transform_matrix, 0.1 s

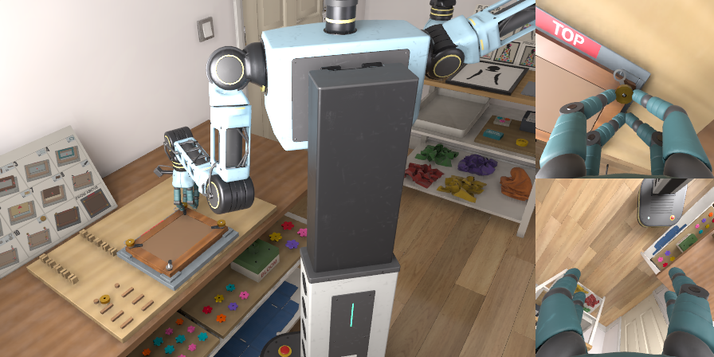R 342 -371 424, 0 0 -100, 0 100 0, 112, tips 19 -66 131, 19 66 131, -19 66 131, -19 -66 131. L 277 382 76, 0 0 -100, 96 -28 0, 17, tips 19 16 130, 19 -18 131, -19 -4 131, -19 6 131. Base. Camera -881 272 904, 83 -10 -55, -14 -99 -4
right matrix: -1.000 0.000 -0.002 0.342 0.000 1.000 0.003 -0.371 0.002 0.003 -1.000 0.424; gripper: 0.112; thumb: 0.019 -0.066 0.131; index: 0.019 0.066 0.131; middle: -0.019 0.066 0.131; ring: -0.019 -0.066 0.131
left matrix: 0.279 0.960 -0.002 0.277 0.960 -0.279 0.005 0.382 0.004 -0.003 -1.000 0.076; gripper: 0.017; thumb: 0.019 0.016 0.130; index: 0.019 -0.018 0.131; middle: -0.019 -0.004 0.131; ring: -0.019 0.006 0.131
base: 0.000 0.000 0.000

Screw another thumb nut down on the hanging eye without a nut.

right matrix: -1.000 0.000 -0.001 0.341 0.000 1.000 0.001 -0.370 0.001 0.001 -1.000 0.424
left matrix: 0.799 0.601 0.001 0.267 0.601 -0.799 0.001 0.390 0.001 -0.001 -1.000 0.077; gripper: 0.002; thumb: 0.018 0.000 0.124; index: 0.019 0.008 0.119; middle: -0.019 0.021 0.115; ring: -0.019 -0.016 0.117
